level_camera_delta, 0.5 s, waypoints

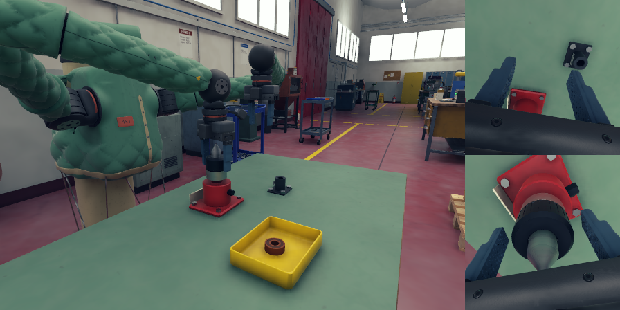R -47 210 731, 0 100 0, 67 0 -74, 85. L 96 120 936, 0 100 0, 81 0 -58, 60. Base. Camera 337, 0 25 97, 100 1 0

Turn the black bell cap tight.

R503418508499488500500 L500500500
